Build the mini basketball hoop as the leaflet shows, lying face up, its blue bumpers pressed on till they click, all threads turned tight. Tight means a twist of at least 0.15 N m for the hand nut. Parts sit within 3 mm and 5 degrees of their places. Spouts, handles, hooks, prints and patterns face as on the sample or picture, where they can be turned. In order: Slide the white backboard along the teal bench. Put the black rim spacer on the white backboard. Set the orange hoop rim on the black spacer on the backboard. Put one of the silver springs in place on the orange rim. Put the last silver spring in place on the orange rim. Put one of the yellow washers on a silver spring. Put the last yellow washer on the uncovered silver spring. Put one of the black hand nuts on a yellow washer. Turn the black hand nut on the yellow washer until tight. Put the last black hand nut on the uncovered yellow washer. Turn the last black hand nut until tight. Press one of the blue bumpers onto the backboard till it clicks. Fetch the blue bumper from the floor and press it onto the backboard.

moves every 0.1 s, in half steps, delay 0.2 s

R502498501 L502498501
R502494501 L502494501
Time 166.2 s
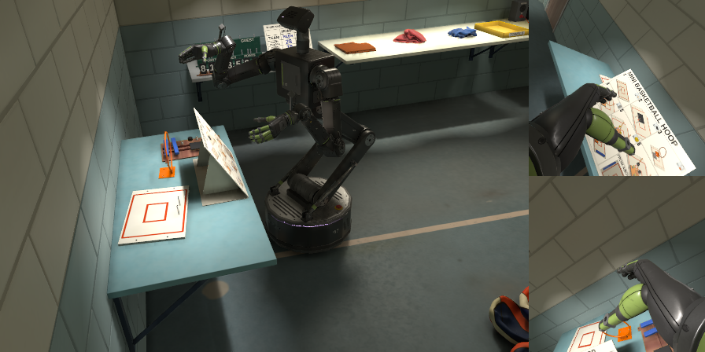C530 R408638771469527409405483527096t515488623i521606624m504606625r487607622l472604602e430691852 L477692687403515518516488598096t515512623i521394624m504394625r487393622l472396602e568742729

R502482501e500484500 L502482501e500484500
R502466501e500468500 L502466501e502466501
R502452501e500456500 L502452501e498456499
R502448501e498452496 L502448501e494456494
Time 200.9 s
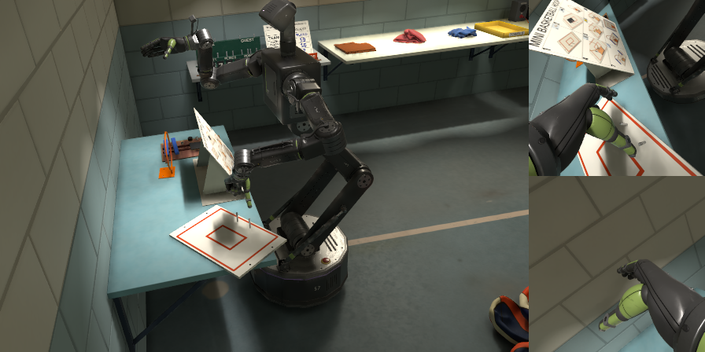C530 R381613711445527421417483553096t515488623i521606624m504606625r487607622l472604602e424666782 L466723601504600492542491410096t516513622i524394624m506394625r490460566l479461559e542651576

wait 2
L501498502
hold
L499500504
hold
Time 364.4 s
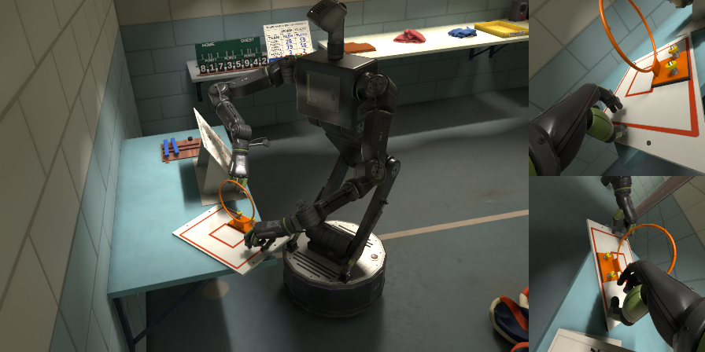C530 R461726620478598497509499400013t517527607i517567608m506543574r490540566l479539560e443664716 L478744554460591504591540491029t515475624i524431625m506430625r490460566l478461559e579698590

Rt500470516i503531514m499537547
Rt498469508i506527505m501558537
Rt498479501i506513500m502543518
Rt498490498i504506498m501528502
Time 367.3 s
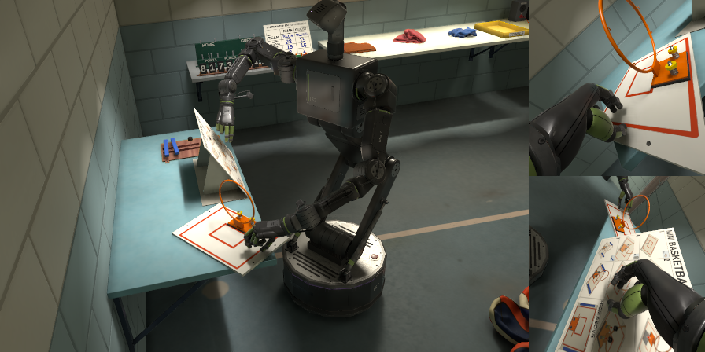C530 R446711713485599503501503400031t515524624i524570625m506570626r490541566l479539560e488635795 L478744554460591504591540491030t514475625i524431625m506430625r490460566l478461559e578698590

R491514606504526499500e581496523 Lt500512500
R489518606502530498500e576502518
R486524603500532498500
R480528602498534498500
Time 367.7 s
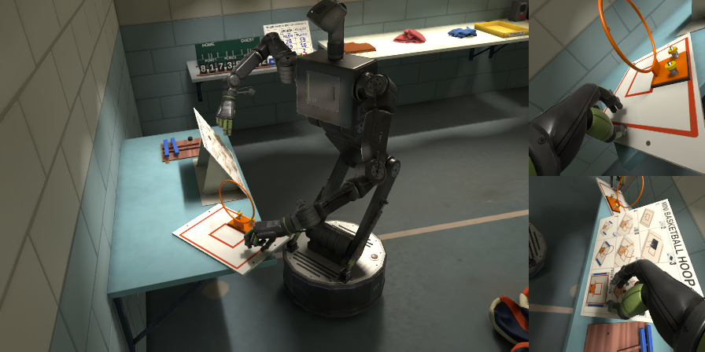C530 R444714737487599507481505402032t515523624i524570625m506570625r490541566l479539560e506634800 L478744554460591504591540491029t514475624i524431625m506430625r490460566l478461559e578698590

R473532597497536495500 Lt501512502
R468536590495536495500
R467532573495532495500
R470526556497526495500 Lt501511502
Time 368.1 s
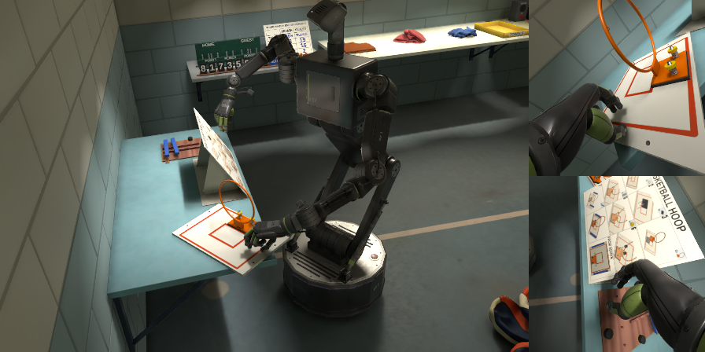C530 R439722758492599506457502410032t515523624i524570625m506570625r490541566l479539560e513639801 L478744554460591504591541491030t514475623i524431625m506430625r490460566l478461559e578698590

R477520537498520498500 Lt502511502
R481516527498516498500
R474522532496520497500
R462530542495526495500
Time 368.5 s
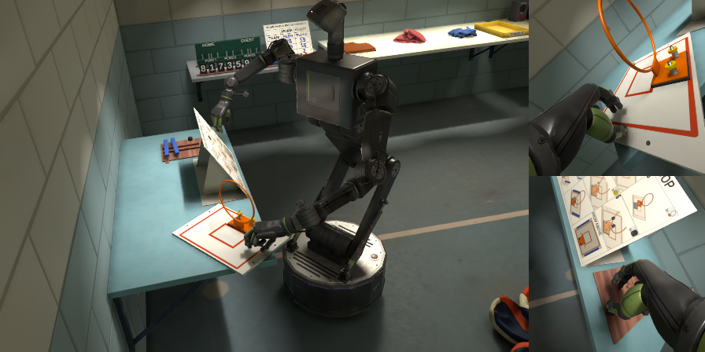C530 R434726767495600504444501417032t515523624i524570625m506570625r490541566l479539560e512642801 L478744554460591504591541491029t514475624i524431625m506430625r490460566l478461559e579698590

R462530542495526495500
R470524533494522497500
R483514517498514500500
R493502505500506500500
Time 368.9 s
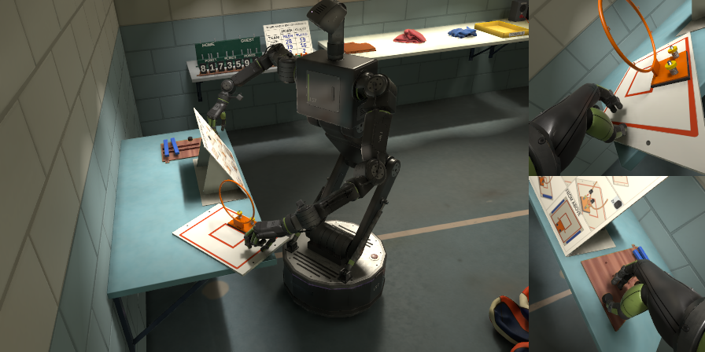C530 R426733777500600500429499430032t515523624i524570625m506570625r490541566l479539560e507649800 L478744554460591504591540491029t515475624i524431625m506430625r490460566l478461559e579698590

Lt502512501
hold
hold
hold
R501498496 Lt502512502
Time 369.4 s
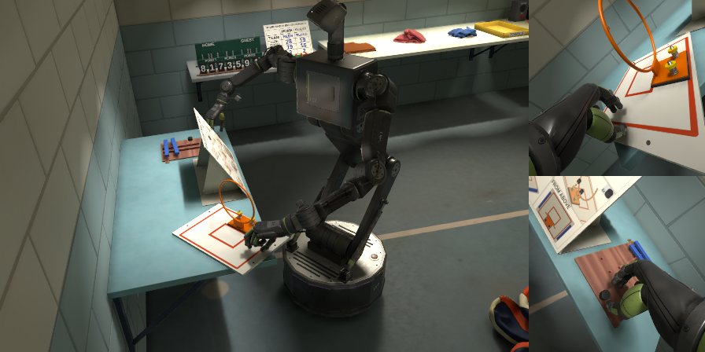C530 R425734778500600499427499432032t515523624i524570625m506570625r490541566l479539560e507650800 L478744554460591504591541491029t515475624i524431625m506430625r490460566l478461559e579698590

R501498494
hold
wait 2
R498516498
R498534498500502500500
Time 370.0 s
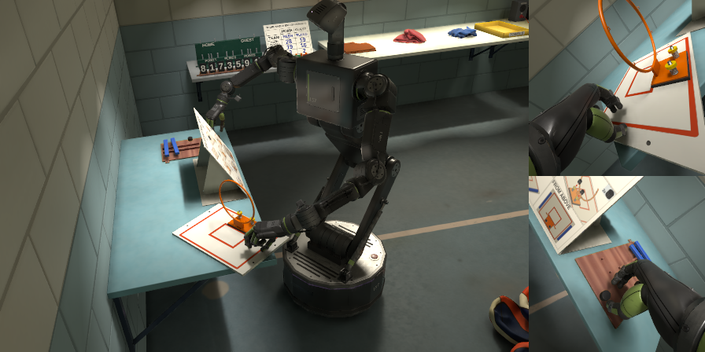C530 R426734777500600499427499432032t515523624i524570625m506570625r490541566l479539560e507649800 L478744554460591504591541491029t515475624i524431625m506430625r490460566l478461559e579698590

R500536498
R500528498
R501524496
R501522496
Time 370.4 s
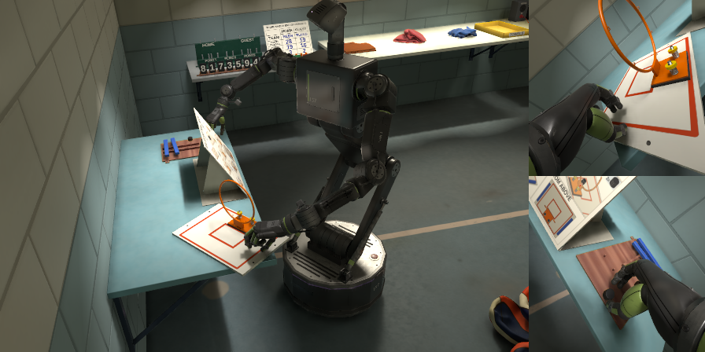C530 R425740777500600499426499432032t515523624i524570625m506570625r490541566l479539560e505654799 L478744554460591504591541491029t515475624i524431625m506430625r490460566l478461559e579698590

R500514498
R500502498
hold
Rt500505500i500496500m500495500
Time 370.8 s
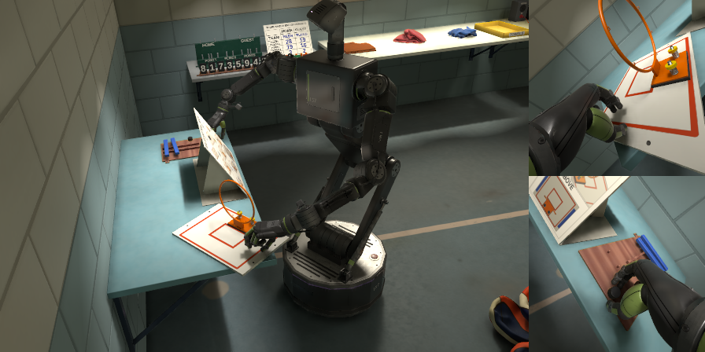C530 R425745777500600499426499432032t515523624i524570625m506570625r490541566l479539560e505657799 L478744554460591504591541491029t515475624i524431625m506430625r490460566l478461559e579698590

hold
Ri500495500
Rt500504500i500495500m500495500
Rt500503500i500495500m500495500
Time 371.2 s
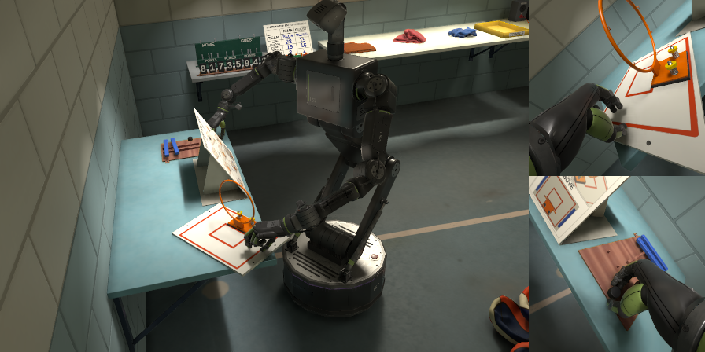C530 R425744777500600499426499432024t515527624i524567625m506566625r490541566l479539560e505656799 L478744554460591504591541491029t515475624i524431625m506430625r490460566l478461559e579698590

Rt500503500i500495500m500495500
Rt500499500i500495500m500501500
Rt500503499i500499499m500498499
Rt501510497i499497499m500495498r500500498l500500498
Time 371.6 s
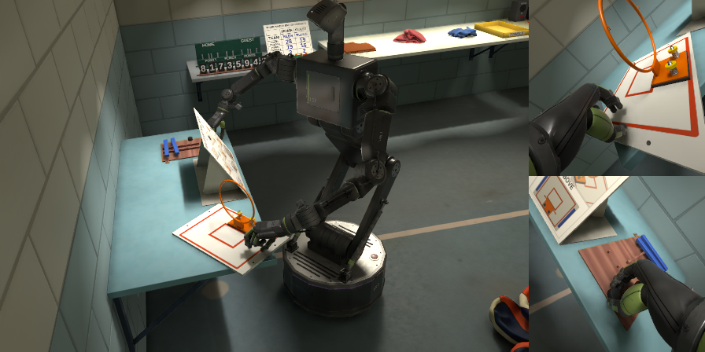C530 R425744777500600499426499432019t515528625i524562626m506563626r490541566l479539560e505656799 L478744554460591504591541491029t515475624i524431625m506430625r490460566l478461559e579698590

Rt501515496i499496498m500493497r500500497
Rt501513497m500494498l501500497
Rr499500497 Lt501512501
Rr499500497l501501497
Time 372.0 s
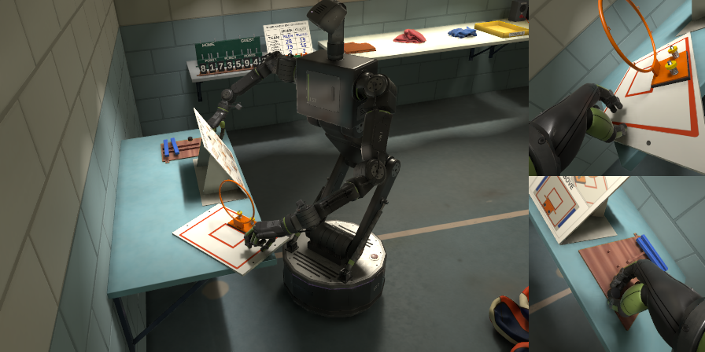C530 R425744777500600499426499432017t516530624i524561625m506562625r491541564l479539558e505656799 L478744554460591504591541491029t515475624i524431625m506430625r490460566l478461559e579698590

Rt500511497
Rr500500497l500500498
Rl500500498
hold
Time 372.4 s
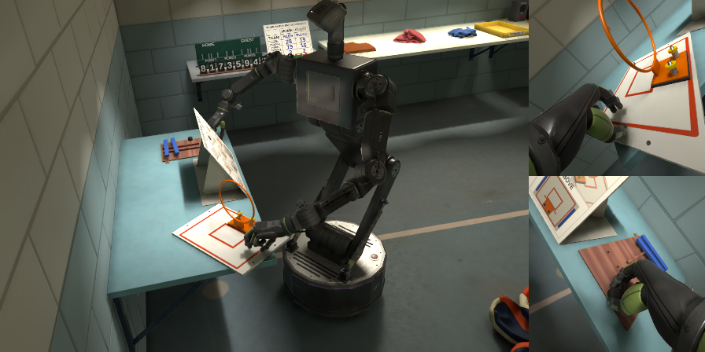C530 R425744777500600499426499432017t515530624i524561625m506563625r490540561l479540555e505656799 L478744554460591504591541491029t515475624i524431625m506430625r490460566l478461559e579698590

R500494498t501511497m499493497r500501497l500501498
R500480498
R502464498
R505454495r500501498l500501498
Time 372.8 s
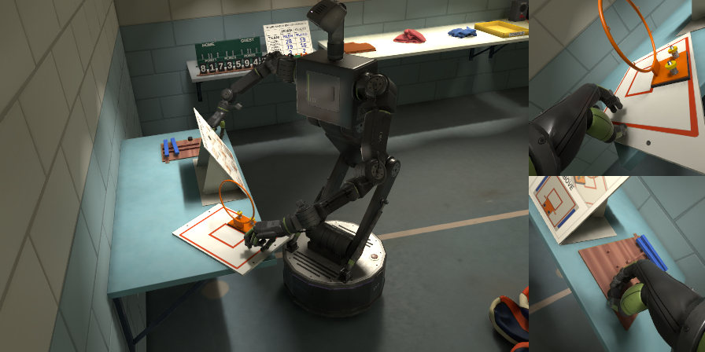C530 R425744777500600499426499432017t515530624i524561625m506563625r490541558l479540553e505656799 L478744554460591504591541491030t515475624i524431625m506430625r490460566l478461559e579698590

R508448489502496500500
R517444471504488503500
R527442452503480507500e521456506
R532438433505476509500e521454506
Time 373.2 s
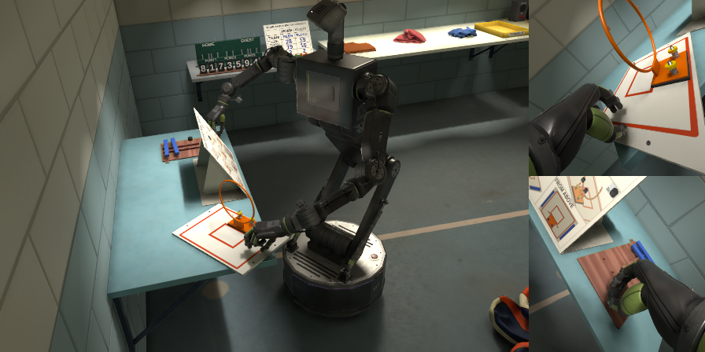C530 R428732775499600501429500430017t516530624i524561625m506562625r490542556l478541551e509648800 L478744554460591504591541491030t515475624i524431625m506430625r490460566l478461559e578698590

R532436420505472509500t500513496i499494498r499501500e518454501
R530438412505470507500t500511497i499495499e508458499
R526442409505470507500t500512496m500493497e498462498
R521446406503472507500t501514496i499494498m500492497r500501500
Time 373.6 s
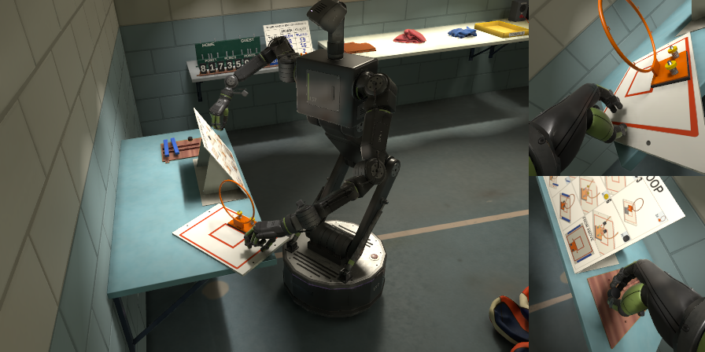C530 R434719759492600504445498417016t515531624i524561625m506562625r490542556l478541551e512637801 L478744554459591504591541491029t515475624i524431625m506430625r490460566l478461559e578698590

R516452409501474504500t501516495i498493497m500491496
R512466423501478504500t501513496i499494498m500492497
R507476438500482502500t500510497i499496499m500494498
R505480450500486502500
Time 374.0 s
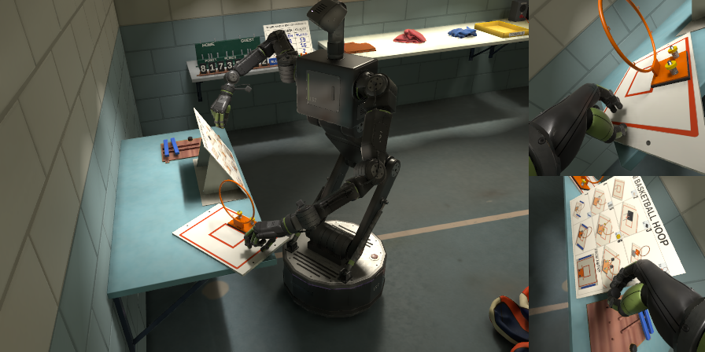C530 R438710741487599504462499408016t515531624i524561625m506562625r490543556l478541551e508631800 L478744554460591504591541491029t515475624i524431625m506430625r490460566l478461559e578697590

R504482454500488502500
R507480438500484502500m500493497
R509476416498480502500
R510476400498478500500
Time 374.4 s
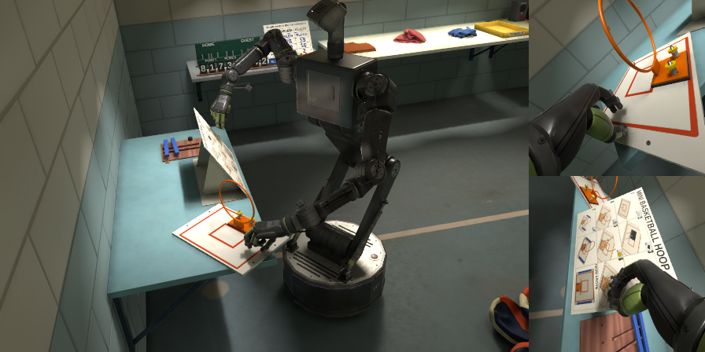C530 R439706732485599503470498405017t515530624i524561625m506563625r490543556l478541551e504630799 L478744554460591504591541491029t515475624i524431625m506430625r490460566l478461559e578697590

R511478394498476500500
R513484393496476499500
R515488391494478499500e419530465
R517492393494482499500
